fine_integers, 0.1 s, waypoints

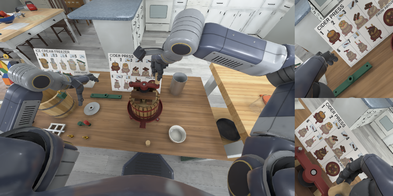R 451 -8 365, 0 -4 -100, 93 36 -2, 18, tips 15 29 124, 24 59 125, 6 64 125, -10 43 56, -22 42 51. L 402 336 264, 0 0 -100, -100 9 0, 96, tips 15 34 109, 21 -126 109, 4 -128 111, -13 -128 107, -30 -122 87. Base. Head 5 54. Camera 105 7 670, 58 5 -81, 9 -100 0
45098,-804,36544,17682,25706,-516,1776,1492,2854,12400,2447,5909,12504,569,6351,12500,-1020,4256,5600,-2199,4216,5097,40212,33566,26370,21183,-23174,12,9600,1471,3361,10881,2072,-12646,10924,362,-12774,11057,-1259,-12774,10710,-2971,-12212,8702,0,0,0,876,9497

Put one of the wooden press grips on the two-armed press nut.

45098,-804,36144,17699,25724,-500,368,1687,4904,11674,2209,4830,12118,544,5224,12060,-971,4133,5699,-2162,4216,5092,40236,33573,26401,21184,-23176,8,9600,1517,3425,10802,2067,-12649,10919,357,-12776,11057,-1253,-12785,10729,-2977,-12284,8660,1,-79,-1,855,9497
